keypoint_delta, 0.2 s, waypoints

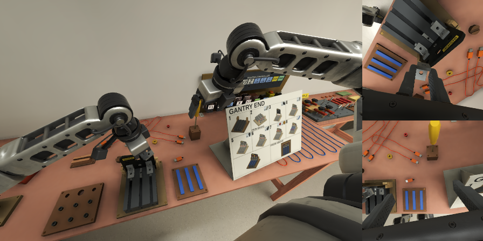R 88 235 334, -15 93 34, 91 0 40, 110. L -135 360 252, 5 99 15, -63 -9 77, 24. Base. Camera 546, 0 64 77, 100 0 0

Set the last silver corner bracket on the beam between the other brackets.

R500500500 L501506492511498504479502497 B500500500
